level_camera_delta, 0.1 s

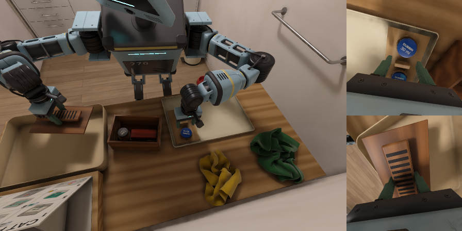R -449 578 357, 1 100 -2, 0 -2 -100, 50. L 85 658 376, 0 100 0, -97 0 -23, 64. Base. Camera 1519, 3 84 54, 100 -4 0

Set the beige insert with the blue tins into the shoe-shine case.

R500499500500500500490 L496495522500500500500
